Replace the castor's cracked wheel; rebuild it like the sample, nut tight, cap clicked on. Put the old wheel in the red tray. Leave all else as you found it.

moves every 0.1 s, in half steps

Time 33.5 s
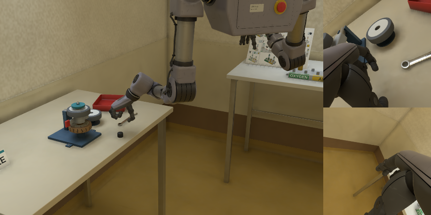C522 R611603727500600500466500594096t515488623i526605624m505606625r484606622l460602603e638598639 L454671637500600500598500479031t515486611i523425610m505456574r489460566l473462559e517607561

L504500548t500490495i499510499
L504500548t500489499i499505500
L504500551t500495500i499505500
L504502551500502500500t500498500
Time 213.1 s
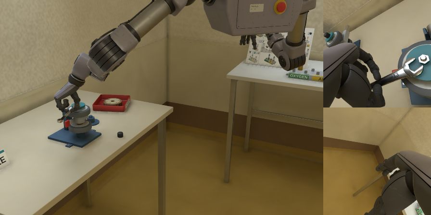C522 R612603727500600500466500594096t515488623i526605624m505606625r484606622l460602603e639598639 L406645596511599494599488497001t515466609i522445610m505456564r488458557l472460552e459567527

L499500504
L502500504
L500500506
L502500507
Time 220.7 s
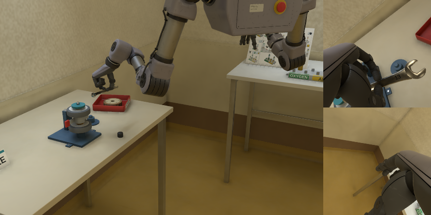C522 R612603727500600500466500594096t515488623i526605624m505606625r484606622l460602603e638599639 L437639647504600496594494466001t515468610i521448608m505455563r488457556l472459551e496604569

L557542565503488503500
L554548563503490503500
L551556560503492503500
L546564556503492503500
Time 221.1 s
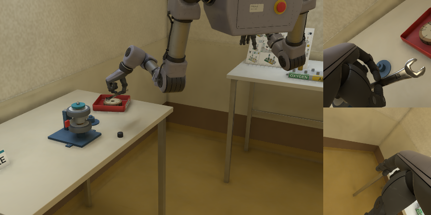C522 R612603727500600500466500594096t515488623i526605624m505606625r484606622l460602603e638599639 L448649660503600497596497473001t516467610i521447610m505455563r488457556l472459551e510605583

L542572549503492503500
L536578540503492503500t502493496i500504498
L529586531503492503500
L519586524503494503500
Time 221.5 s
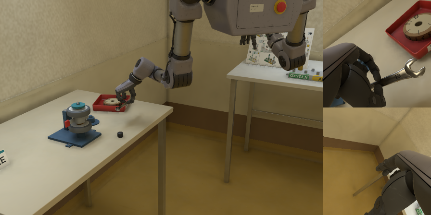C522 R612603727500600500466500594096t515488623i526605624m505606625r484606622l460602603e638598639 L456665669501600499598499479001t516467610i521447609m505455563r488457556l472459551e516603592

L513586515
L509576508
L503558503
L500534500
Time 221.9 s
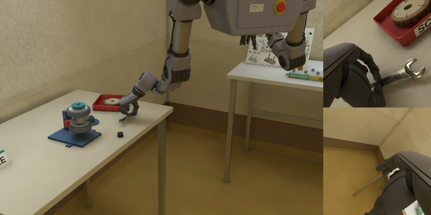C522 R612603727500600500466500594096t515488623i526605624m505606625r484606622l460602603e638598639 L458680671500600499598500480001t516467610i521447609m505455563r488457556l472459551e514600599

L499520499
L499514499
L499508501
hold
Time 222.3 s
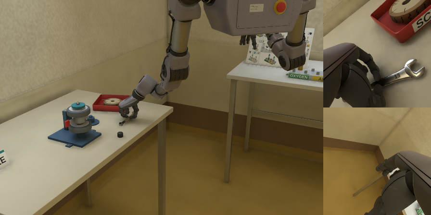C522 R611603727500600500466500594096t515488623i526605624m505606625r484606622l460602603e639598639 L458684671500600500598500480002t516467609i521446610m505455563r488457556l472459551e513600600

hold
hold
Lt501497499i500503499
Lt500500501i500501500
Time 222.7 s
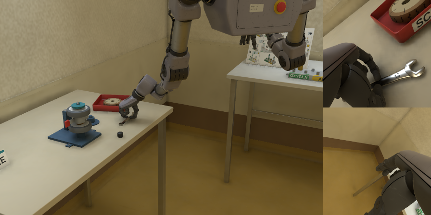C522 R612603727500600500466500594096t515488623i526605624m505606625r484606622l460602603e639598639 L458684671500600500598500480002t516467609i522445610m505455563r488457556l472459551e513600600

L501502499t500501500i500499500
hold
Lt500502500i500499499
Lt500502500i500499500
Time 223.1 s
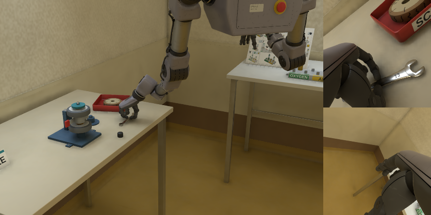C522 R612603727500600500466500594096t515488623i526605624m505606625r484606622l460602603e639598639 L458685671500600500598500480004t516468609i522444610m505455563r488457556l472459551e513600600

Lt500505500i500495500m500500501
Lt500507500i501490499m500501505r500502504l500502504
Lt500504499i501492499m500501506r500503506l500501504
Lt500501500m500500506r500503507l500501504
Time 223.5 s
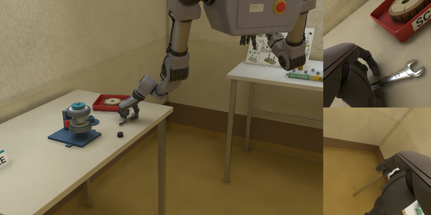C522 R612603727500600500466500594096t515488623i526605624m505606625r484606622l460602603e639598639 L458685671500600500598500480014t516474608i522435609m505456568r489459561l473461554e513600600

Lt500498500m500500506r500501506l500501504
Lm500501505l500501504
L500494500m500501504l500501504
L500484500r500500501
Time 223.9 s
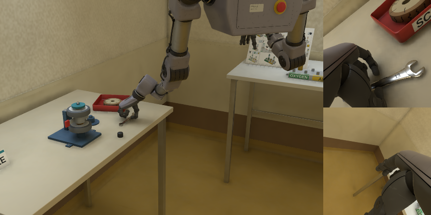C522 R612603727500600500466500594096t515488623i526605624m505606625r484606622l460602603e639598639 L458684671500600500598500480012t516472609i523435610m505456574r489460565l473462559e513600600

L500474500
L500470500
L499474501
L500486500
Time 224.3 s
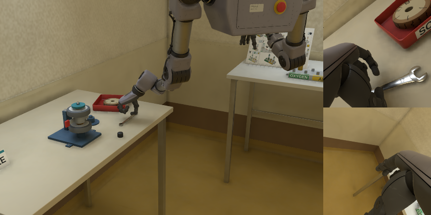C522 R612603727500600500466500594096t515488623i526605624m505606625r484606622l460602603e639598639 L458678671500600500598500480011t516472609i523435610m505456574r489460566l473462560e515601597

hold
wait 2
Lt500501501i500499502m500500501
Lt499507508i501491511m500499512
Lt499521515i502476516m500486535
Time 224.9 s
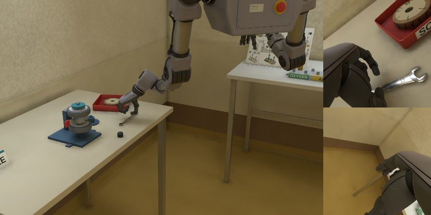C522 R612603727500600500466500594096t515488623i526605624m505606625r484606622l460602603e639598639 L458678671500600500598500480012t516473609i523434611m505457575r489460566l473462560e515601597

Lt500531514i503466512m500463547
Lt500532506i503472504m500443537
Li501486499m500456516
Li501494499m500473502
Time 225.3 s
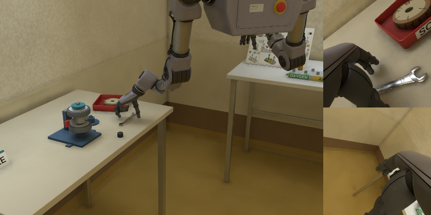C522 R612603727500600500466500594096t515488623i526605624m505606625r484606622l460602603e639598639 L458678671500600500598500480093t515509624i526397625m505406626r489460566l473462560e515601597

Li500498499m500488499
hold
Lt500496501i500503501m500501500
L498500493t500492501i499508501m500507500
